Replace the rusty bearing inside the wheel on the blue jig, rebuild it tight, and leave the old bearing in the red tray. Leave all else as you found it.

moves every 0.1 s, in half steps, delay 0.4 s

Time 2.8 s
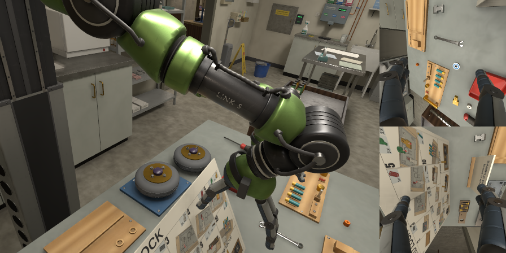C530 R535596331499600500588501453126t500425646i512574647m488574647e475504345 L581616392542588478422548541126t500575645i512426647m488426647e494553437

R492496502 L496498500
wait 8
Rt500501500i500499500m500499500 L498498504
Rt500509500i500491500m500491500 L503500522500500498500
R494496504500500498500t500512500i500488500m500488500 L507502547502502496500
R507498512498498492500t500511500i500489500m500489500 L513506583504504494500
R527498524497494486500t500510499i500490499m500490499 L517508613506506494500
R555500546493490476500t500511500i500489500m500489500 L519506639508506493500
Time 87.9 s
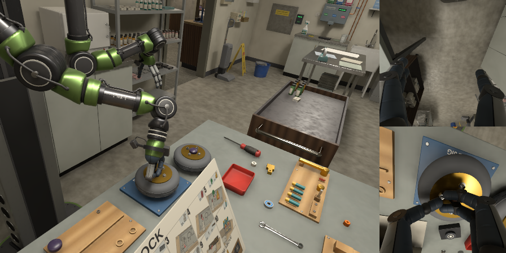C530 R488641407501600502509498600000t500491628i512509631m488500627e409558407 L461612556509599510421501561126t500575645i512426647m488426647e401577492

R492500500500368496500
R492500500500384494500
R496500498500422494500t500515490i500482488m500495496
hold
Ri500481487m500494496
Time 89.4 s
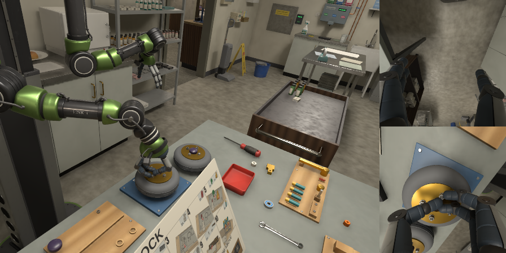C530 R486641408500600500400500508000t500491628i512509631m488499627e384572400 L461612556509599510421501561126t500575645i512426647m488426647e401577492

R504492498500630500500i500504499
R506494496500642500500t500498501m500507502
R506496494498646498500
R504498494498646498500
R502498492500646496500t500499500
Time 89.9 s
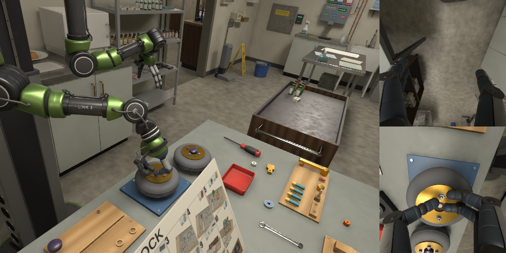C530 R487640408499600501411499545011t500484629i512516631m488510628e387571402 L461612556509599510421501561126t500575645i512426647m488426647e401577492

R498496492502646494500
R497496490504646494500
R493496492506646492500
R493496490508646495500
R491496491508646495500
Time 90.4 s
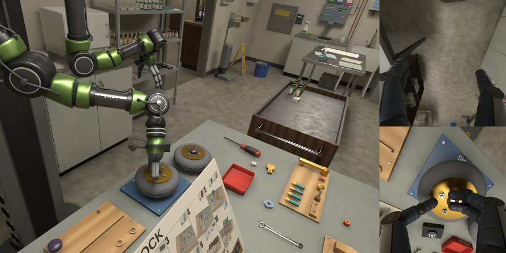C530 R488640407501600501495499600017t500482629i512517630m488517630e405560407 L461612556509599510421501561126t500575645i512426647m488426647e401577492

R491496491510646497500
R488498495512646501500
R490498497512644503500
R490498497512644505500
R490498499510646507500
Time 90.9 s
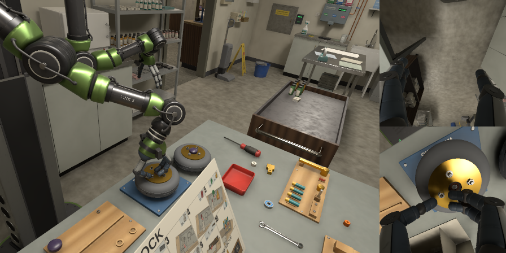C530 R488640406508600501586492551018t500482629i512517630m488517630e419549404 L461612556509599510421501561126t500575645i512426647m488426647e401577492

R488498501509646509500
R490498505507646508500
R490498505507646508500
R492500507506646506500
R494504506504646504500
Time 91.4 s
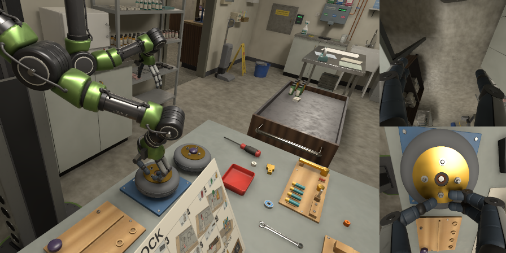C530 R486640405507600499585493448018t500482629i512517630m488517630e416552396 L461612556509599510421501561126t500575645i512426647m488426647e401577492

R496508508502646502500
R498510508502628500500
R498506506502582498500
hold
R498500500500512498500
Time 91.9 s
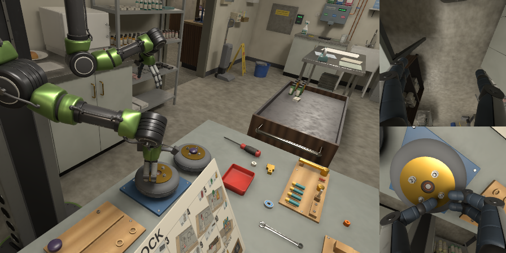C530 R485640406500600499494499400018t500482629i512517630m488517630e400564394 L461612556509599510421501561126t500575645i512426647m488426647e401577492

hold
hold
hold
Rt500502500i500498500m500498500
Rt500505500i500495500m500495500
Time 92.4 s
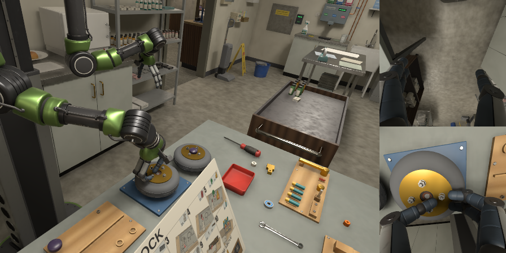C530 R485641408500600500440500420018t500482629i512517630m488517630e390569395 L461612556509599510421501561126t500575645i512426647m488426647e401577492

hold
Rt500505500i500495500m500495500
Rt500505500i500495500m500495500
Rt500505500i500495500m500495500
Rt500503500i500495500m500495500
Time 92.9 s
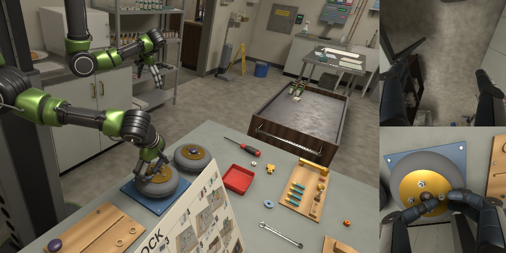C530 R485642408500600500440500420013t500485629i512515630m488514630e390570395 L461612556509599510421501561126t500575645i512426647m488426647e401577492

Rt500499500i500498500m500495500
Rt500501499i500499499m500500499
Rt500504498i500498498m500500499
R496500498500496500500
R496500496500460500500
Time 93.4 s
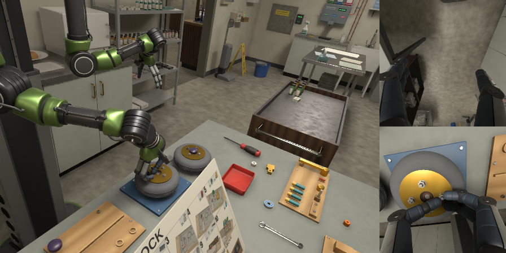C530 R485641408500600500440500420001t500490630i512509631m488507630e390570395 L461612556509599510421501561126t500575645i512426647m488426647e401577492

R494500494500412500500t500503499i500497499m500499500
R497500492500374498500t500503498i500496498m500499499
R499500492500356496500t500504498m500498499
R500500492498352494500i500495498
R500500494499350492500t500505498
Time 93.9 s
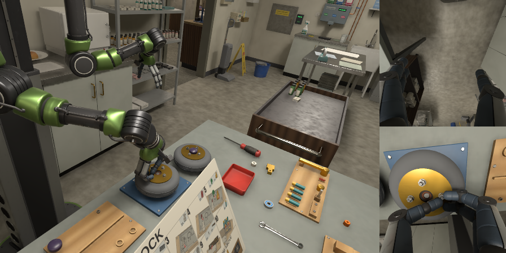C530 R485641407500600500450499414000t500491629i512510631m488507630e390569395 L461612556509599510421501561126t500575645i512426647m488426647e401577492

R500500494495350492500i500494497m500499499
R500500496493350492500
R502500496491352491500
R502498498488352493500
R504498498486352497500
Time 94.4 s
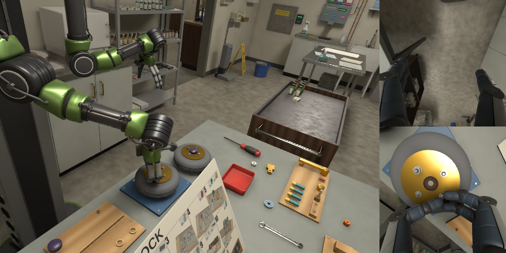C530 R486642406505600499549497413000t500492628i512510631m488505629e407559394 L461612556509599510421501561126t500575645i512426647m488426647e401577492

R504498500484350499500
R504498502484350503500
R502498504486350505500
R502500506485350509500
R502500506487350509500
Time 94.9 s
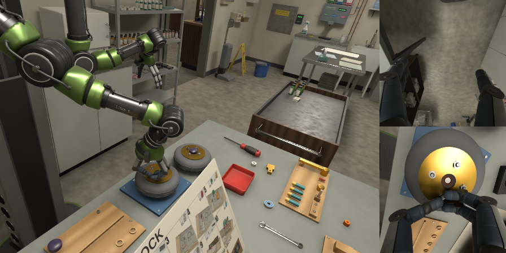C530 R487641405511599502599489504000t500492628i512510631m488504628e419550399 L461612556509599510421501561126t500575645i512426647m488426647e401577492

R500500506489350509500
R498500506494350508500
R494500506494350504500
R492500505496350502500
R490500505498350500500
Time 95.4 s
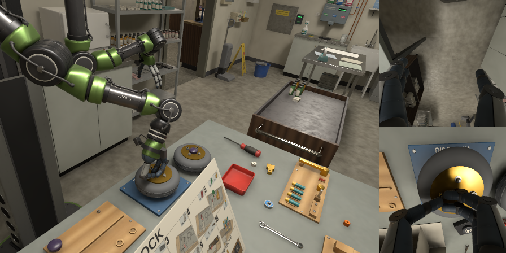C530 R488641407504600502541497591000t500492628i512510631m488504628e415552407 L461612556509599510421501561126t500575645i512426647m488426647e401577492

R490500503498352498500
R490500501500358496500
R490500501500368496500
R492500500500390496500
R496500498500430496500
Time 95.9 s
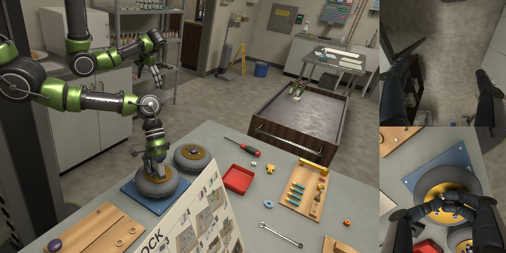C530 R487641408498600501438498578000t500492628i512510631m488504628e396566405 L461612556509599510421501561126t500575645i512426647m488426647e401577492

hold
R498500500
hold
hold
R496500498502504498500t500503498m500499500
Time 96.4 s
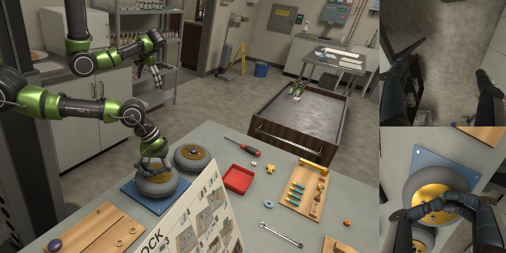C530 R486641408499600499400499510000t500492628i512510631m488504628e385572400 L461612556509599510421501561126t500575645i512426647m488426647e401577492

R496498498502514500500t500501499i500497498
R498496498500546500500t500499500i500501500m500501500
R500494500500580500500t500498500i500502500m500503500
R502492498500610500500t500497500i500504500m500504500
R504490498500630500500t500496500i500505500m500505500
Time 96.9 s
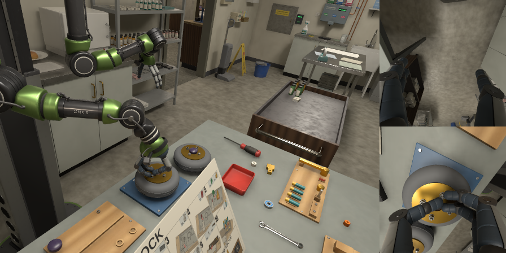C530 R486641408500600500400500509000t500492628i512510631m488504628e384572400 L461612556509599510421501561126t500575645i512426647m488426647e401577492

R506490496500642498500t500492500i500506500m500509501
R508492495498648498500t500493501i500504500m500508502
R504494492498650498500m500507502
R502496492500650496500
R498496492502648494500
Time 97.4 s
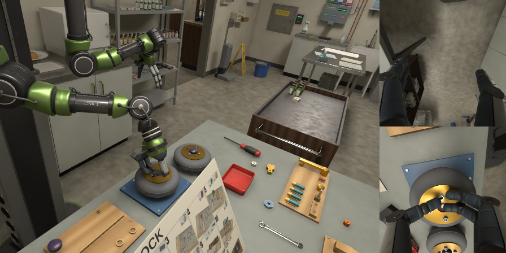C530 R487640408499600501428498569006t500488628i512514631m488508628e389569403 L461612556509599510421501561126t500575645i512426647m488426647e401577492

R497496490504648492500
R495496490506648492500
R493496490508648495500
R491496491510648497500
R490496493512648499500
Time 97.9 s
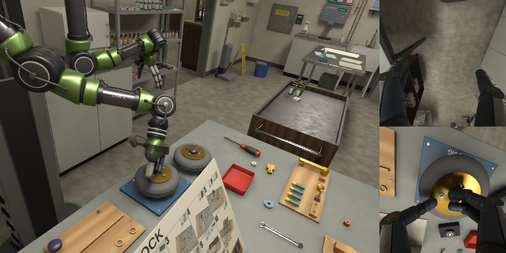C530 R488640407503600501529498596017t500482629i512517631m488516630e409558407 L461612556509599510421501561126t500575645i512426647m488426647e401577492

R488498495512648501500
R488498497512648503500
R488498499512648505500
R490496499510648507500
R490498501509648509500
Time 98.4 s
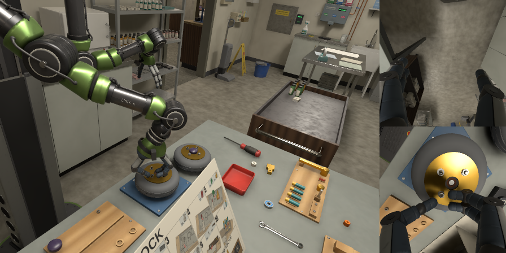C530 R487640406509600501598491518017t500482629i512517631m488516630e420548403 L461612556509599510421501561126t500575645i512426647m488426647e401577492

R490498503507648508500
R492500505505648508500
R492502507504648506500
R494504508504648504500
R496508508502648500500
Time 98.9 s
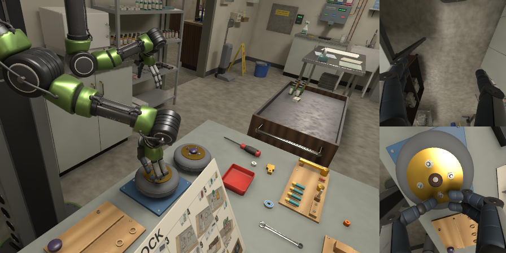C530 R486640405505600499560497420017t500482629i512517631m488516630e413555395 L461612556509599510421501561126t500575645i512426647m488426647e401577492

R498506508502622498500
R498504506502574498500
R498500502502532498500
R498500500500508498500
hold
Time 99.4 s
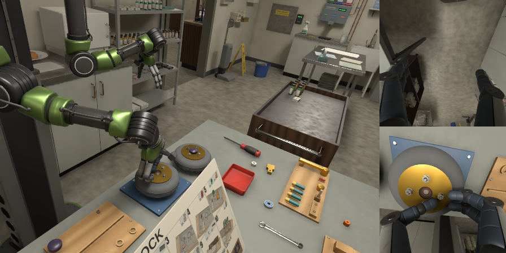C530 R485641407499600499457499410017t500482629i512517631m488516630e395567394 L461612556509599510421501561126t500575645i512426647m488426647e401577492

hold
Rt500504500i500495500m500497501
Rt500505500m500496501
Rt500505500i500495500m500495500
Rt500505500i500495500m500495500
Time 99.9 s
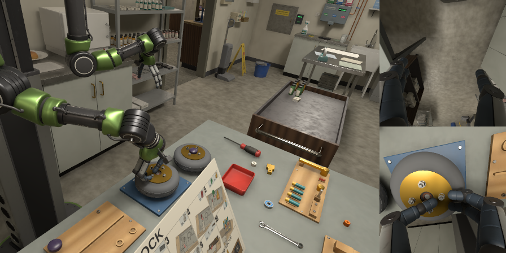C530 R485641408500600500438500422017t500482629i512517631m488516630e389570395 L461612556509599510421501561126t500575645i512426647m488426647e401577492

Rt500505500i500495500m500495500
Rt500505500i500495500m500495500
Rt500499500i500494500m500495500
Rt500501499i500499499m500500499
Rt500503498i500497498m500499499
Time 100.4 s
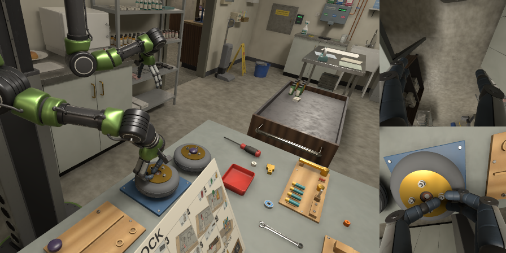C530 R485641408500600500438500421006t500488630i512511631m488511631e389570395 L461612556509599510421501561126t500575645i512426647m488426647e401577492

Rt500505498
R498500498500492500500i500497498
R496500496500452500500t500504498m500498499
R496502494498404500500i500495497
R497502492500368498500t500504498m500498499
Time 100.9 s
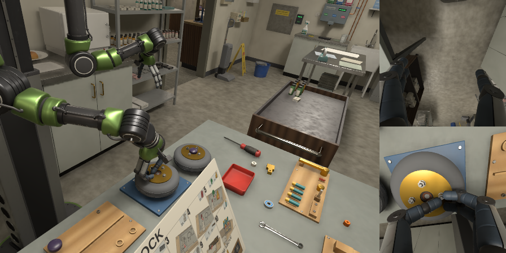C530 R485641408500600500438500421000t500490629i512508631m488507630e389570395 L461612556509599510421501561126t500575645i512426647m488426647e401577492

R499500492500354498500t500505498i500494497m500498499
R499500492498352496500t500505497
R500500494497350492500
R500500494495350492500
R502500496493350492500
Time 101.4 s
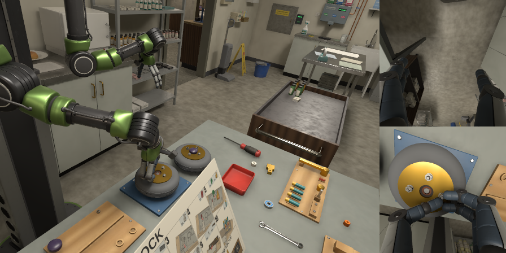C530 R485641407501600499488499401000t500491628i512509631m488505629e396566394 L461612556509599510421501561126t500575645i512426647m488426647e401577492

R502500496490350493500
R502500498488350493500
R502498498486350497500
R504498500484350499500i500493496
R504500502484350503500
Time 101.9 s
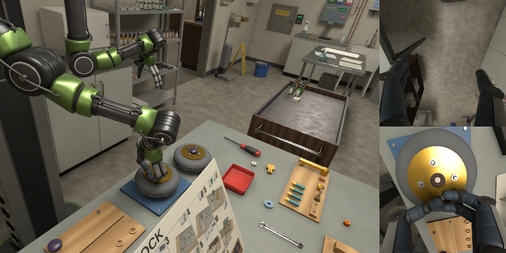C530 R486641406509600500583493444000t500492628i512510631m488504629e414554395 L461612556509599510421501561126t500575645i512426647m488426647e401577492

R502500504486350505500
R502500506486350507500
R500500506487350509500
R500500506489350509500
R498500506492350507500
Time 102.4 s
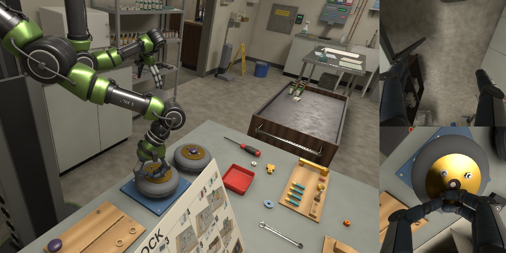C530 R488641406509600502587491549000t500492628i512510631m488504629e419549403 L461612556509599510421501561126t500575645i512426647m488426647e401577492

R496500506494350504500
R492500505496348500500
R490500503498348498500
R490500503500350498500
R490500501500360496500
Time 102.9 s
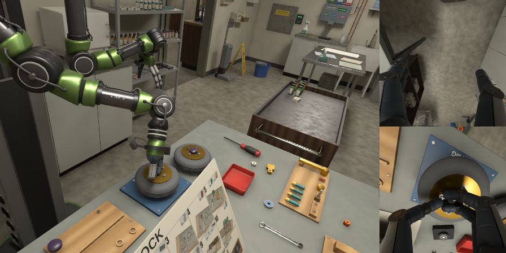C530 R488641407500600501495499600000t500492628i512510631m488504629e408558407 L461612556509599510421501561126t500575645i512426647m488426647e401577492

R490500501500370496500
R492500500500398494500
R496500498500438496500
Rt500504499i500492496
hold
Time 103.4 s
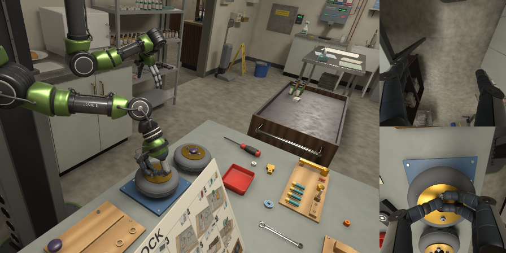C530 R487641408498600500410498543000t500492628i512510631m488504629e389570403 L461612556509599510421501561126t500575645i512426647m488426647e401577492

hold
hold
R496500500500504498500t500503499i500494497
R496500500500514500500t500501500i500498499
R498498500500546500500t500499500i500501500m500501500
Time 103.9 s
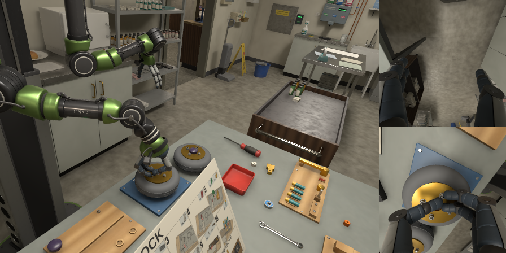C530 R486641408499600499400499508000t500492629i512510632m488504629e384572400 L461612556509599510421501561126t500575645i512426647m488426647e401577492

R500496498502580500500t500497500i500502500m500502500
R502494498500612500500t500496500i500504500m500504500
R504492496500632500500t500495500i500505500m500505500
R506492496498642498500t500491500i500506499m500510501
R506492494498648498500t500493500
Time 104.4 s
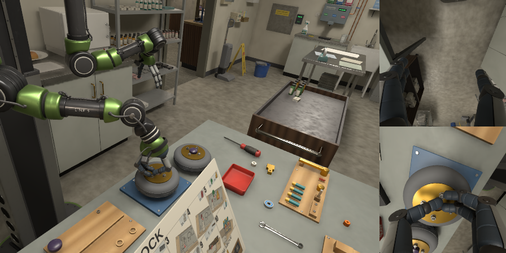C530 R486641408499600500403499522000t500491629i512510631m488504629e385572400 L461612556509599510421501561126t500575645i512426647m488426647e401577492

R504494494498648496500t500496501m500507502
R502494492500650496500
R498496492502648494500
R497496490504648492500
R495496490506648492500
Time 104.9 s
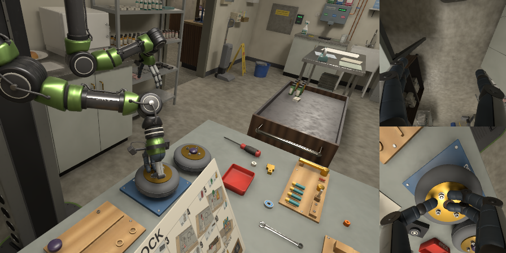C530 R487640408500600501465499594016t500482629i512516631m488514629e397566406 L461612556509599510421501561126t500575645i512426647m488426647e401577492

R493496490508648493500
R491496491510648495500
R488498493512648499500
R488498495512648501500
R490498497512648503500
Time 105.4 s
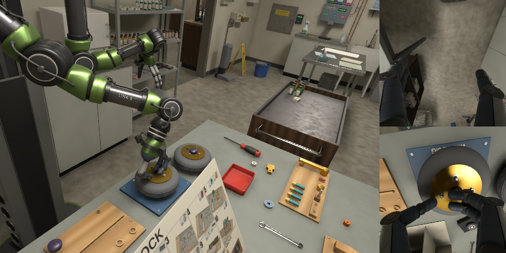C530 R488640406506600501567495574018t500482630i512517631m488516631e415552407 L461612556509599510421501561126t500575645i512426647m488426647e401577492

R490498497512648505500
R490498499512650507500
R490498501509650509500
R490498505507648510500
R492498507505648508500
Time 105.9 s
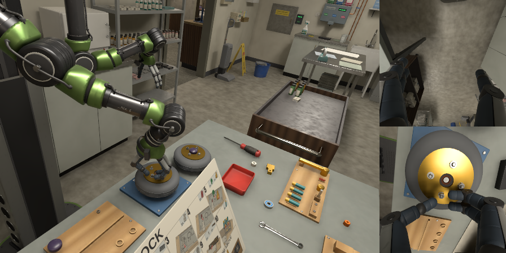C530 R487640406508600500596492474018t500482630i512517631m488516631e419549399 L461612556509599510421501561126t500575645i512426647m488426647e401577492

R492500507506648506500
R494504508504650502500
R496506508502648500500
R498506508502622498500
R498502504502576498500
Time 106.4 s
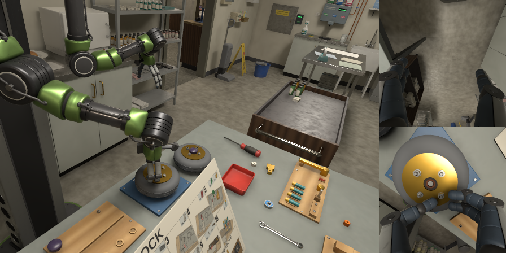C530 R485640406501600499520498402018t500482630i512517631m488516631e406560394 L461612556509599510421501561126t500575645i512426647m488426647e401577492

hold
R498500500
hold
hold
Rt500504500i500496500m500496500
